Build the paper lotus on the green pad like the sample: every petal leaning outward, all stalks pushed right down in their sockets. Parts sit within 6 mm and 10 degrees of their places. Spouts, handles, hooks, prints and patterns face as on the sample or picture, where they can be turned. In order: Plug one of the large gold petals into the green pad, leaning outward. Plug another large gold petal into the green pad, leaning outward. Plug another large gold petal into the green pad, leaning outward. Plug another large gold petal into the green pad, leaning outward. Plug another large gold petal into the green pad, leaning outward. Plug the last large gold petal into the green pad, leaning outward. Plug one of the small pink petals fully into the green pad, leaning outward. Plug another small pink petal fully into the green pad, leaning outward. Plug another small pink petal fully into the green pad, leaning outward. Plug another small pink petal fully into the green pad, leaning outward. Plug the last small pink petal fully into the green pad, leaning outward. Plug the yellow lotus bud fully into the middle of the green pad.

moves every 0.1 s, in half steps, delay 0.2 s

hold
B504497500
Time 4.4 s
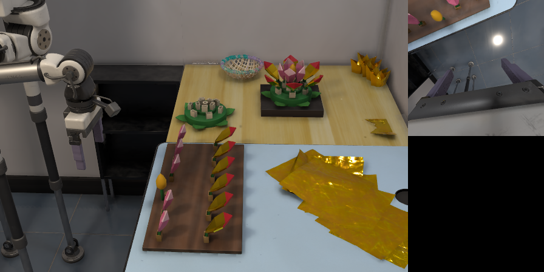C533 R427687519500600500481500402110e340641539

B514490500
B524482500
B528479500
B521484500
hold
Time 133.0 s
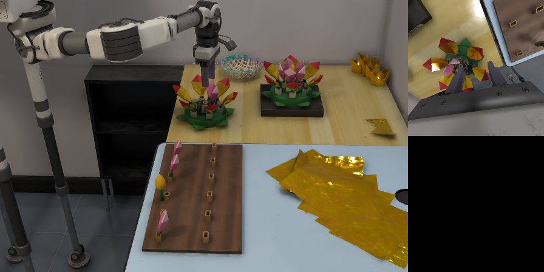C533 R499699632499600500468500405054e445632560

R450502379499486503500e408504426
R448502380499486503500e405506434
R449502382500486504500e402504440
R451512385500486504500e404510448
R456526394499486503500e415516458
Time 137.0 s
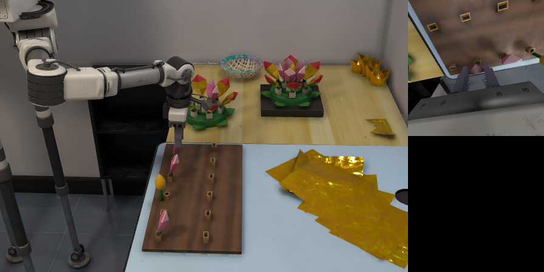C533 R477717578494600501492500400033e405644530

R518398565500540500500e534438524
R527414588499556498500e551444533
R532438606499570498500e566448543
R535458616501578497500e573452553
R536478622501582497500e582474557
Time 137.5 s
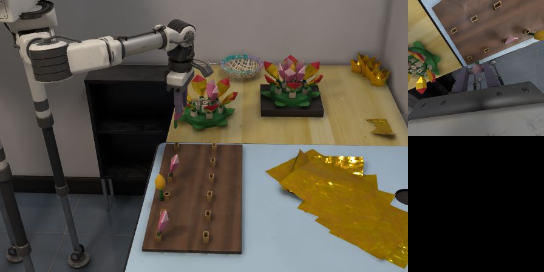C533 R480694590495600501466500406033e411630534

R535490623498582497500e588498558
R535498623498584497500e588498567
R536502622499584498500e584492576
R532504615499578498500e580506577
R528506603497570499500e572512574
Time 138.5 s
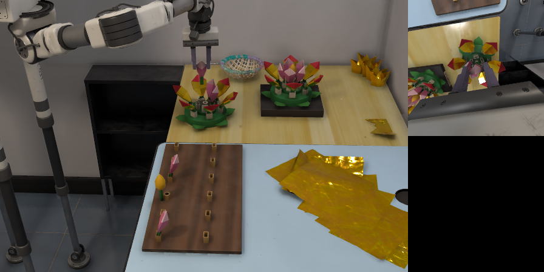C533 R495689643500600500400500502033e448624567

R499508503
R500506500
R500502500
hold
hold
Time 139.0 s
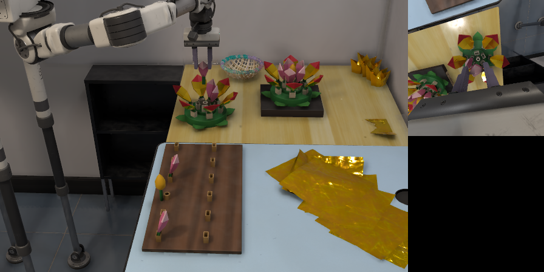C533 R496691646500600500400500509033e449625569

R498508497
R499520494500502500500
R499542494
R501558497e505522497
R500568500e509528500
R500564500e509530500
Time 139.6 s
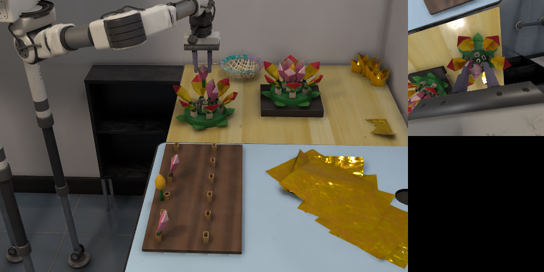C533 R496695645500600500400500510033e449627568

R500552500e507524501
R500538500
R500528500
R500526500
R500520500
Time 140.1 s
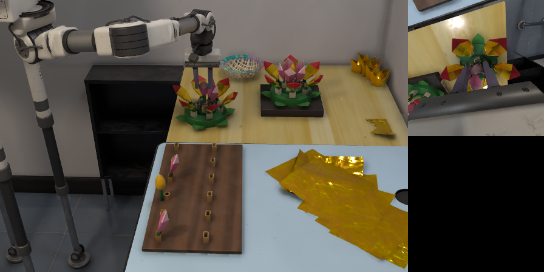C533 R496709645500600500400500510033e451633568

R500514500
hold
hold
hold
R500502500500500500512
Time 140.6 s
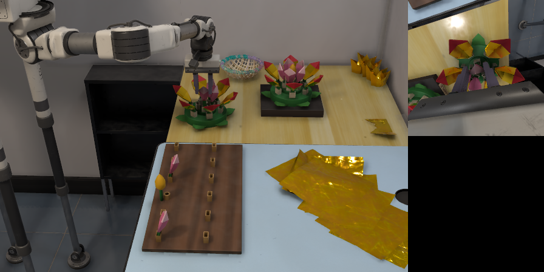C533 R496714645500600501400500510033e452636568

hold
hold
hold
R500496500
R500490500
R500480500
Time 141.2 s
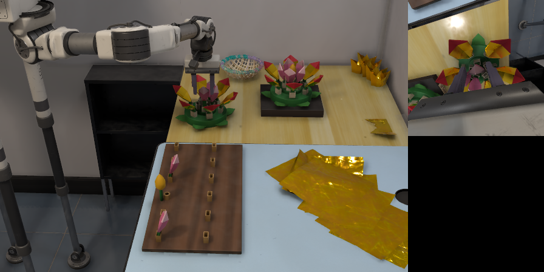C533 R496714645500600501400500510045e452636568

R500470500
R499466498
R500472496
R500480496e496482500
R501486497e497484502
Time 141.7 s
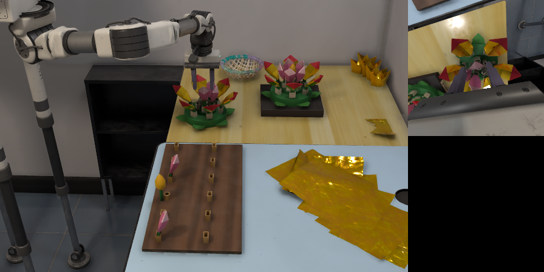C533 R496709645500600501400500510045e451634568

R499492498e499492503
hold
hold
hold
R500500500500500500460
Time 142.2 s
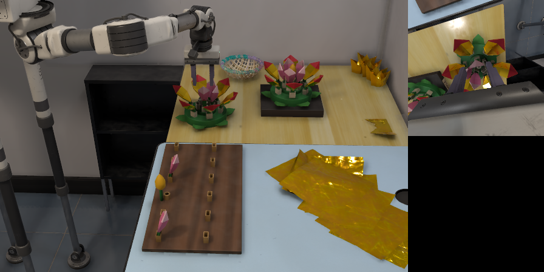C533 R496706644500600500400500510045e450631567

R500500500500500500460
R500500500500500500460
hold
hold
R500500500500500500468
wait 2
R500504500
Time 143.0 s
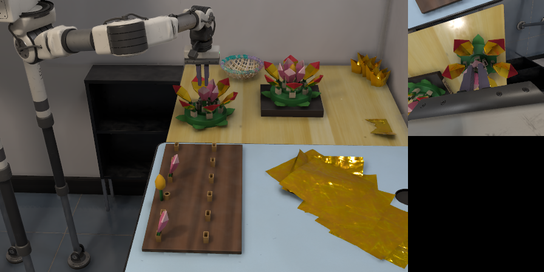C533 R496706644500600500400500510004e450631567

R500510500
R500516500
R500520500
R500524500
R500526500
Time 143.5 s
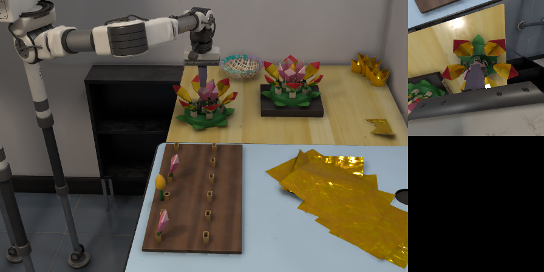C533 R496707644500600500400500510000e451632567

R501524502
R501518502
R500516500
R500512500
hold
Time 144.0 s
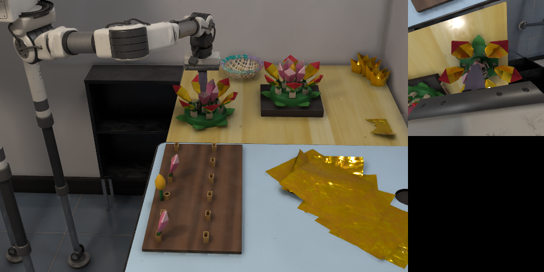C533 R496711644500600500400500510000e451635567

hold
hold
R500494500
R499482498500498500540
R497468486500492500540
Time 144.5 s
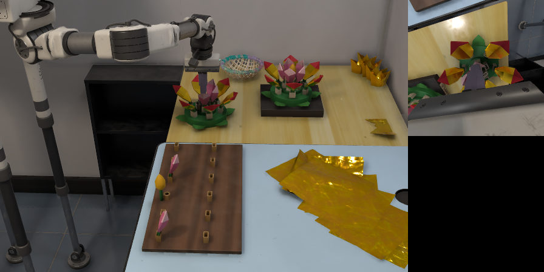C533 R496712644500600500400500510000e451635567

R490462466500482500540e476476474
R484470431500466500540e456482447
R476484401500448500540e436492423
R473494382501438502540e423506412
R470496377503436501540e416510416
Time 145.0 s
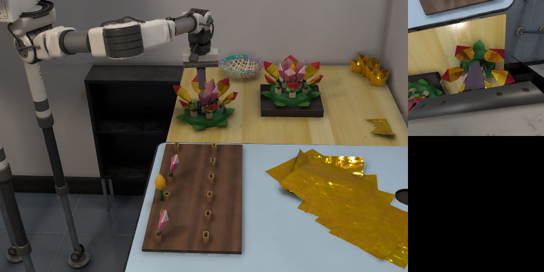C533 R494706637500600500400500497000e447631562

R469498375501434502540e412512421
R469500375501434502538e410512429
R469500375501434502500e411512440
R469502375501434502500e411514447
R469504375501434502500e415516456
